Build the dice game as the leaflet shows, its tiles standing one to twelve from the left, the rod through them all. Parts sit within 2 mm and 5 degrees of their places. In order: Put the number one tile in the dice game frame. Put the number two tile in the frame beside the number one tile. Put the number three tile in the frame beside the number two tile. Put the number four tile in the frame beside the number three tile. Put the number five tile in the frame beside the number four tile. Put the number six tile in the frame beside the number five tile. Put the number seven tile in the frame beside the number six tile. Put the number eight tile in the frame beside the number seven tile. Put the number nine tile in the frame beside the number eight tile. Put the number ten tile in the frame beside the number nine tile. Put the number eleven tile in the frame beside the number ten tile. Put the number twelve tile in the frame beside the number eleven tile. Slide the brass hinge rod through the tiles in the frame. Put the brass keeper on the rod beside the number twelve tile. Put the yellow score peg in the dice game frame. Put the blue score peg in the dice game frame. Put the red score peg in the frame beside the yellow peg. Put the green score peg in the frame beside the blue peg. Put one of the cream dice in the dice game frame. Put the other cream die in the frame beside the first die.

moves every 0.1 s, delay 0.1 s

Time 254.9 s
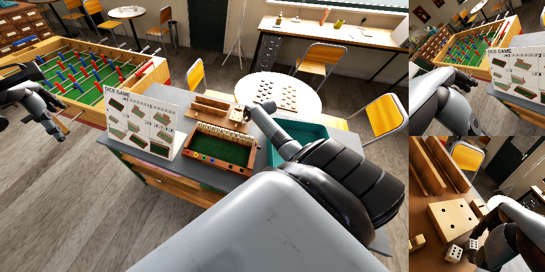C554 R564672407498600504486496599004t516531623i525560624m506544572r487540564e578610293 L407571309501600499556499417096t517513622i529394623m506393625r482393621e375556217 E466554

Rm500500497r500500497
Rm500500497r500500497
hold
R500500500m500500497r500501497
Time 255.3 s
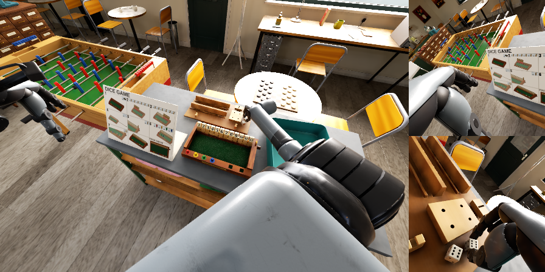C554 R564672407498600504486496599003t516532623i525560624m506544567r487540559e578610293 L407571309501600499556499417096t517513622i529394623m506393625r482393621e375556217 E466554

R500496500e500495501 L500495500e500495500
R500488500t503511497m500500497e500487501 L500488500e500488500
R500480500m500501498r500501499e500480501 L500480500e500481500
R500475500e501477500 L500475499e500477501
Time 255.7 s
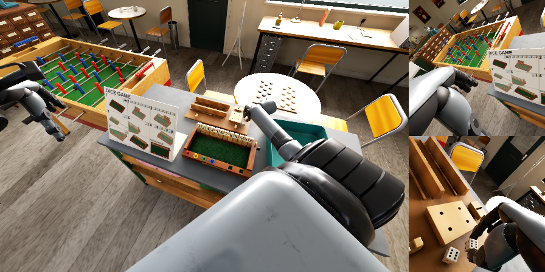C554 R563672407498600504486496599004t516532623i525560624m506544564r487541557e579610293 L407571309501600499556499417096t517513622i529394623m506393625r482393621e375556217 E466554

R500471500e502477500 L500472499e500475502
R500474500e502478500 L500475500e500477501
R500480500e500479500 L500479500e500479500
R500481500e499480500 L500480500e500480500
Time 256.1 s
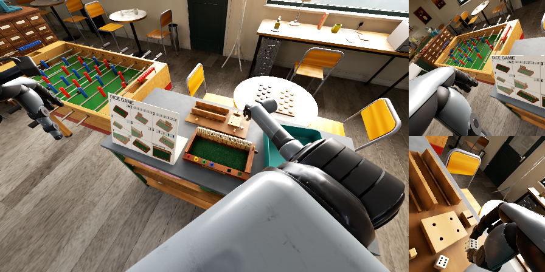C554 R564670407498600504486496599004t516532623i525560624m506545564r487542557e579610293 L407569309501600499556499417096t517513622i529394623m506393625r482393621e375557218 E466554

R500482500e499480500 L500482500e500481499
R500487500e498482501 L500488500e500484498
hold
hold
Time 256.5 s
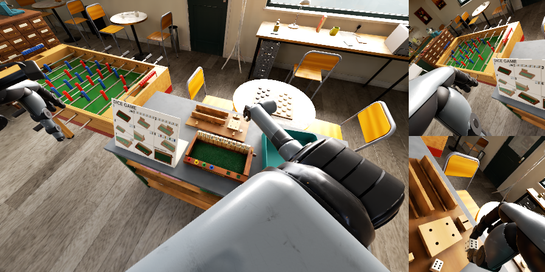C554 R564672407498600504486496599004t516532623i525560624m506545564r487542557e578610293 L407571309500600499556499417096t517513622i529394623m506393625r482393621e375556217 E466554

hold
R500499500
hold
R499499496499502500500
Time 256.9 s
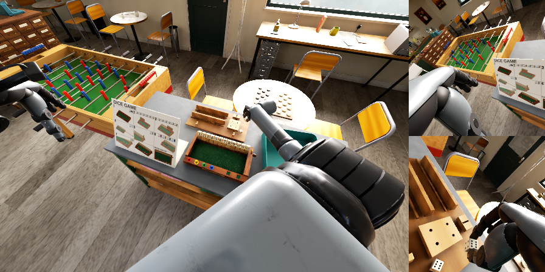C554 R564672407498600504486496599004t516532623i525560624m506545564r487542557e579610293 L407571309500600499556499417096t517513622i529394623m506393625r482393621e375556217 E466554

R495498486499505501500
R490497476498507501500
R486496465498510501500
R484495458497513502500
